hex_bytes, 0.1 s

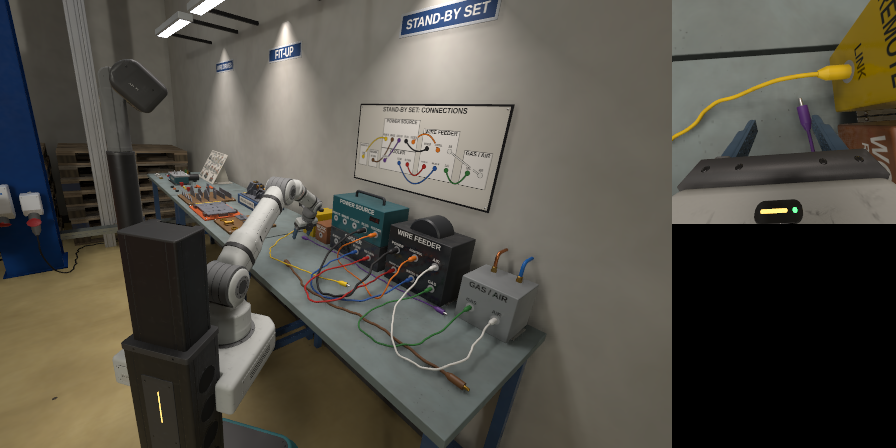R -142 577 1533, -27 88 38, 77 -4 64, 78. Base. Camera 616, 2 31 95, 100 -7 0

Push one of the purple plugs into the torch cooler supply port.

8728477B27FC7F28399C2800800800
